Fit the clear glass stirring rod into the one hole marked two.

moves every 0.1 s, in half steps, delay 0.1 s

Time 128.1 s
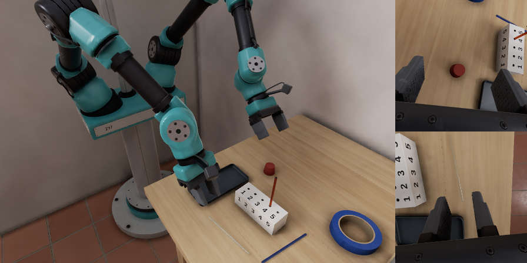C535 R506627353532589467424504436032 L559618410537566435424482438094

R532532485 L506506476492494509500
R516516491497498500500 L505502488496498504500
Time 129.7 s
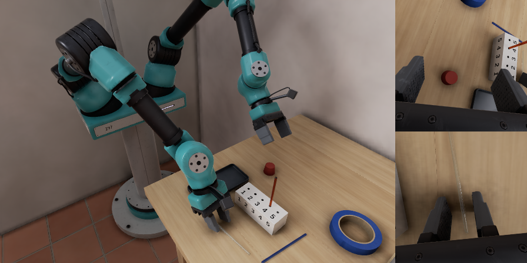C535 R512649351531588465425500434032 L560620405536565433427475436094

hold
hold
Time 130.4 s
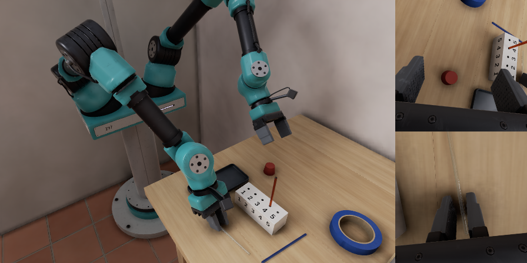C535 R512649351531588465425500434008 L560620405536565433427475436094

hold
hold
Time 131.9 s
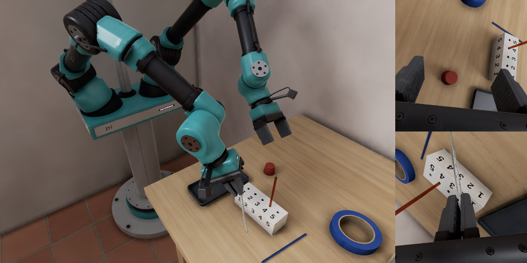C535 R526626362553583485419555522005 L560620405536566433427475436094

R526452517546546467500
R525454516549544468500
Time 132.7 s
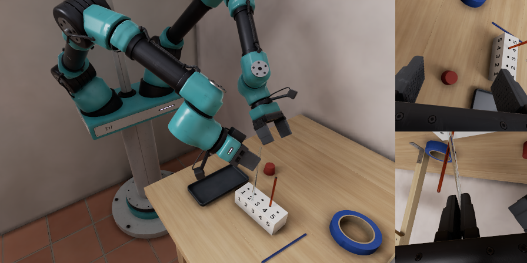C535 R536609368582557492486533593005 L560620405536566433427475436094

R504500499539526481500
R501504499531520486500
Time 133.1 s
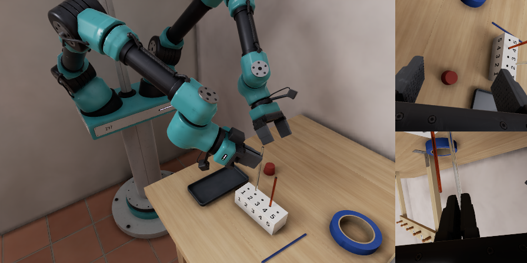C535 R537608368587547489511502599005 L560620405536565433427475436094

R500502500503502500500
R500502500
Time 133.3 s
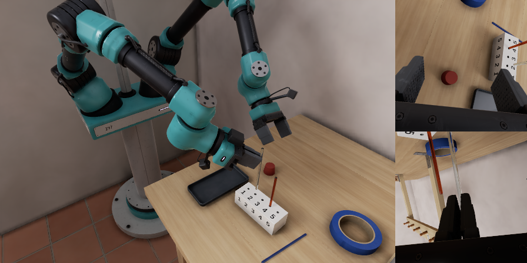C535 R537608369588547489513500599005 L560620405536565433427475436094

hold
hold
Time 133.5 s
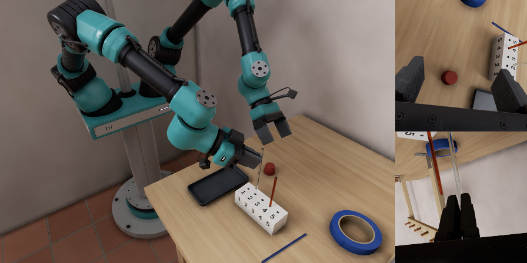C535 R537608368588547489513499599005 L560620405536565433427475436094

L494496502504500486500
L487492506505502469500
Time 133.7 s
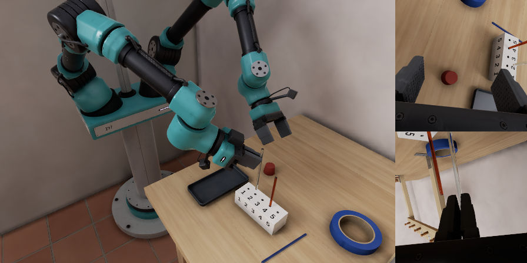C535 R537608368588547489513499599005 L560620405536565433427475436094

L480488507504506454500
L477484507501510443500
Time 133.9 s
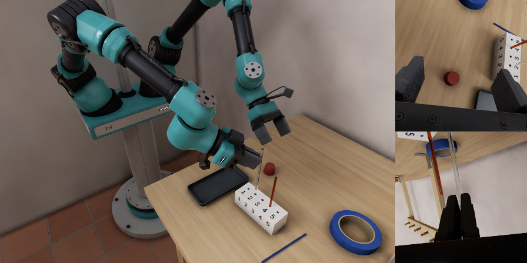C535 R537608368588547489513499599005 L558618406544561434424487437094

L471480507495514437500
L470478505491518436500
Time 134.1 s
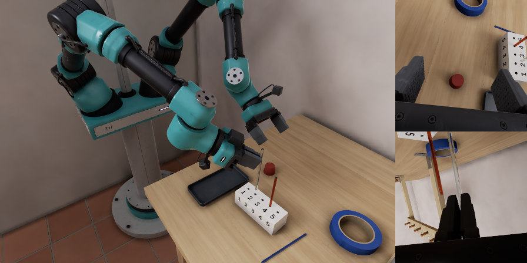C535 R537608368588547489513499599005 L557617407551554433421500439094

L470478505490520440500
L470480505489520445500
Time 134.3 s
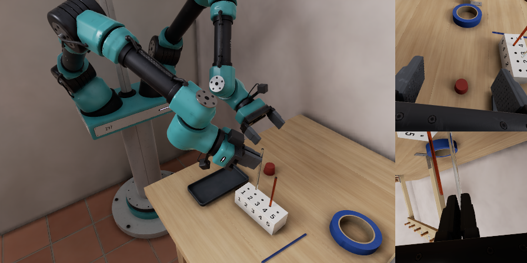C535 R537608368588547489512499599005 L553615407557539428419518445094

L473484505490516455500
L477488504491512465500
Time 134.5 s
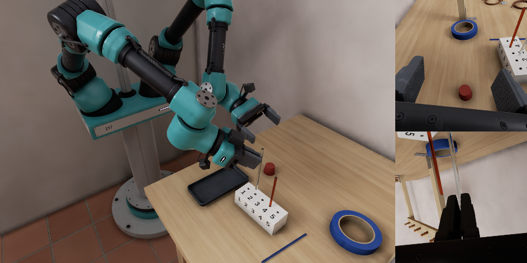C535 R537608368588547489513499599005 L549612408558521421420535451094

L486492502494508478500
L494498500496504490500
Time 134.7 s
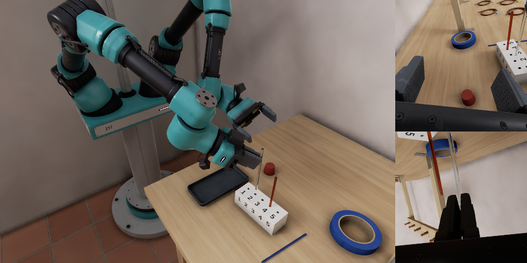C535 R537608368588547489513499599005 L547611408557514419422541452094

hold
L500500500
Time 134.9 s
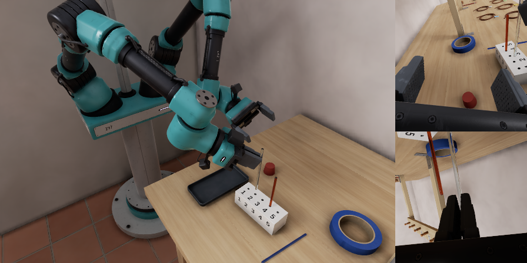C535 R537608368588547489513499599005 L547611408556510418423543453094

hold
hold
R499508499500500497500
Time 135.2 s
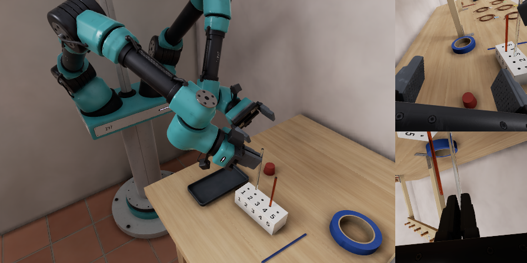C535 R537608368588547489513499599005 L547611408556510418423543453094

R497516500
R497518500
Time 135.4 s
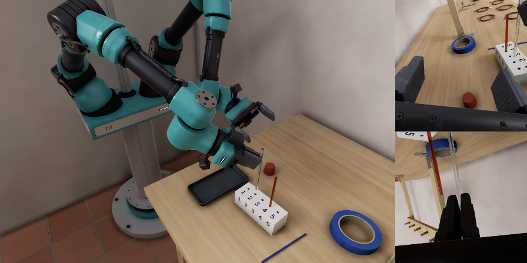C535 R537609368588546489513499599005 L547610408556510418423543453094

R499516499
R499516499
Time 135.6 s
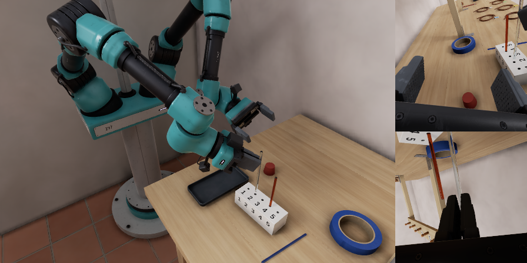C535 R536611368588546489513499599005 L547611408556510418423543453094

R500514500
R500514500
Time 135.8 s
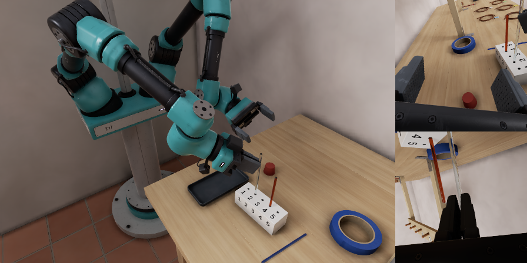C535 R536613368588546489513499599005 L547610408556510418423543453094

R500514500
hold
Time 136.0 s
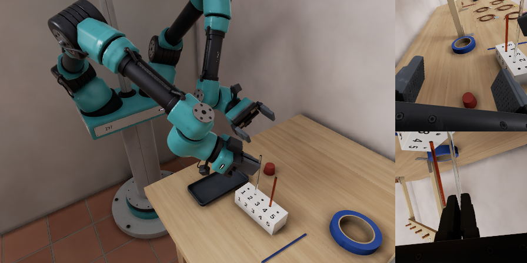C535 R536615368588546489513499599005 L547610408556510418423543453094

hold
hold
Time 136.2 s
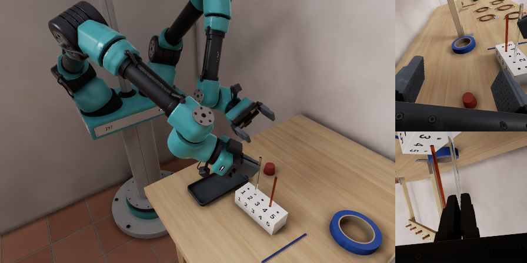C535 R536615368588546489513499599005 L547610408556510418423543453094

R500514500
R500526500
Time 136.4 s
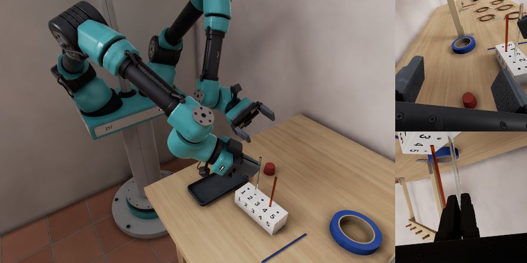C535 R536615368588546489513499599005 L547610408556510418423543453094

R500532500
R500528500
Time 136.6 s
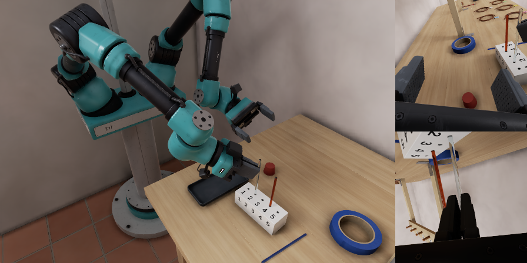C535 R536619368588546489513499599005 L547610408556510418423543453094

R500528500
R500520500
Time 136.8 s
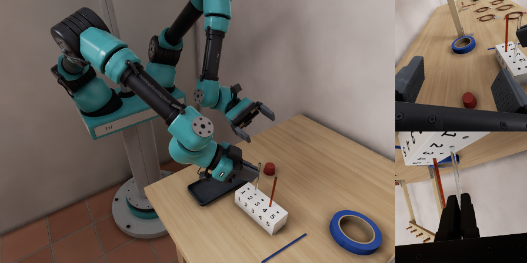C535 R536621368588546489513499599005 L547611408556510418423543453094

R500510500
hold
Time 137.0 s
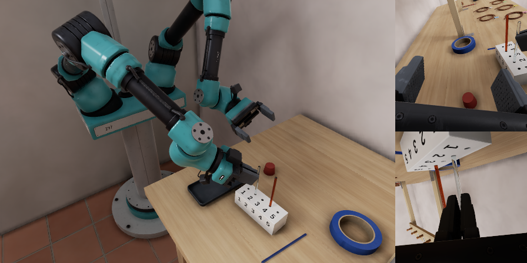C535 R536623368588546489513499599005 L547610408556510418423543453094

hold
R500506500501500501519
hold
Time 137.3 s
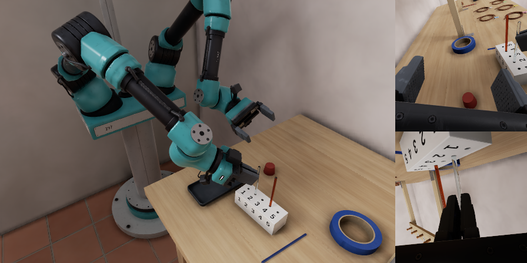C535 R536623368588546489513499599005 L547610408556510418423543453094

hold
hold
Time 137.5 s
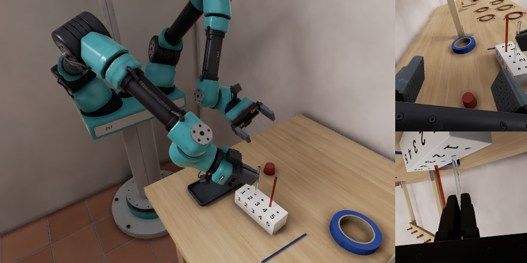C535 R536623368588546489512499599005 L547610408556510418423543453094

hold
hold
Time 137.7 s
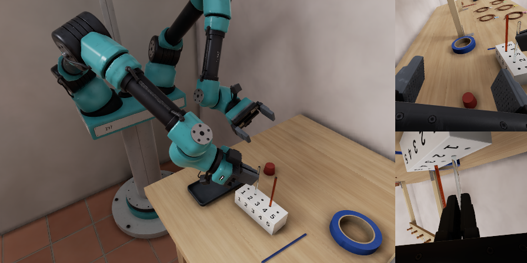C535 R536623368588546489512499599005 L547610408556510418423543453094

hold
hold
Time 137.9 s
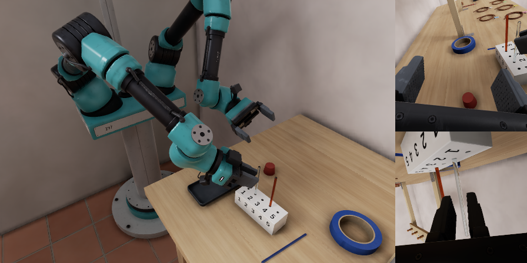C535 R536624368588546489513499599024 L547611408556510418423543453094

hold
hold
R486492502
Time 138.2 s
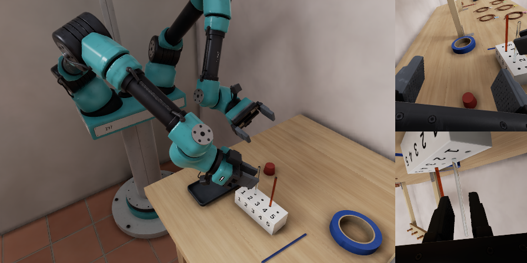C535 R536624368588546489513499599024 L547611408556510418423543453094

R463478506
R442464506
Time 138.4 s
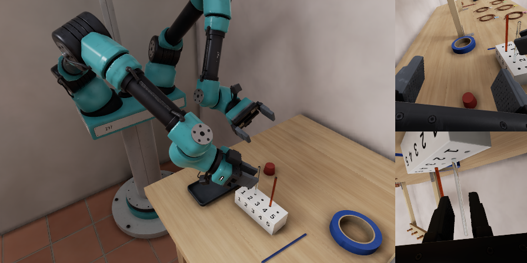C535 R534623369588546489513499599024 L547610408556510418423543453094

R430456508
R430454508
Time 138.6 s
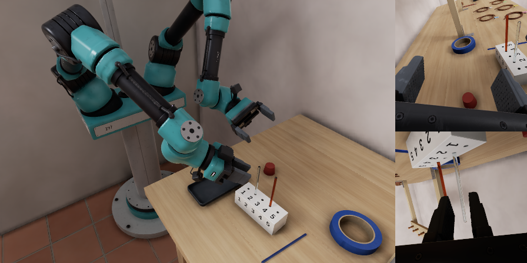C535 R527619369588546489513499599024 L547611408556510418423543453094

R440458508
R461474505
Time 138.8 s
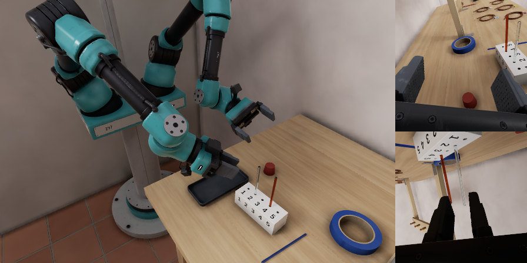C535 R522615370588546489513499599024 L547610408556510418423543453094

R483490502
hold
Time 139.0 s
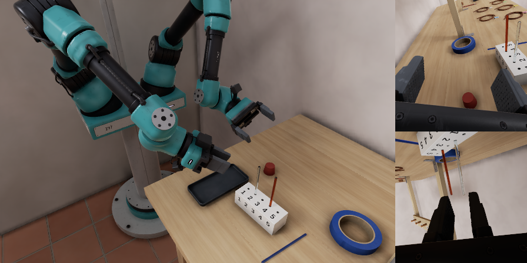C535 R517611371588546489513499599024 L547610408556510418423543453094

hold
hold
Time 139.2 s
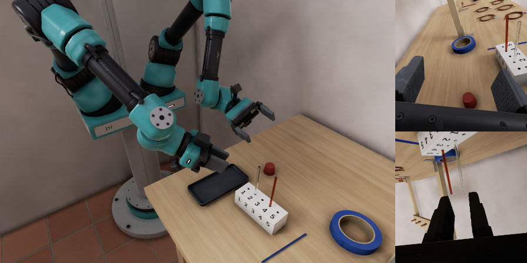C535 R517611371588546489513499599024 L547610408556510418423543453094

hold
hold
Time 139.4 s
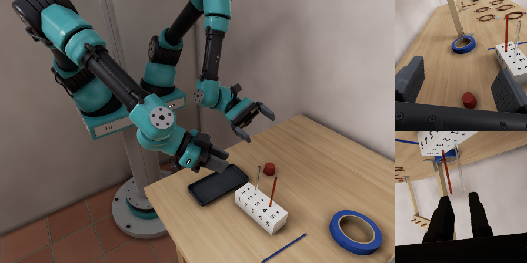C535 R517611371588546489513499599024 L547610408556510418423543453094

hold
hold
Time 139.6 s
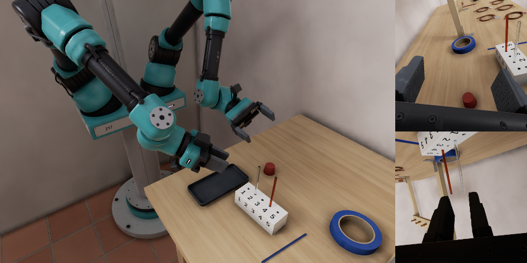C535 R517611371588546489513499599024 L547610408556510418423543453094

hold
hold
